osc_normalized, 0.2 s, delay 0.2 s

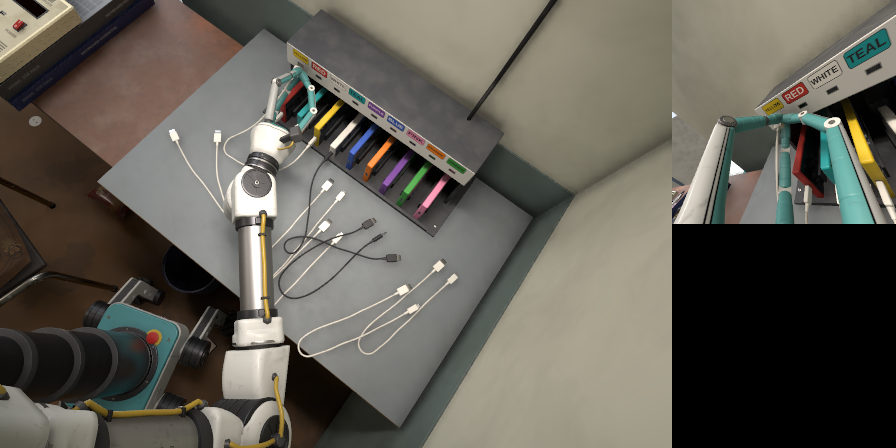R 680 -271 145, 100 5 -3, -1 -39 -92, 0, tips 0 -7 198, 2 0 197, -7 7 199. Base. Camera 180 -464 841, 32 3 -95, 33 -94 8

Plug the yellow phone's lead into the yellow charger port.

[-0.001, 0.020, 0.007, 0.000, 0.000, -0.045, 1.00, 0.000, 0.000, 0.000, 0.000, 0.000, 0.000, 0.000, 0.000, 0.000, 0.000, 0.000, 0.000]
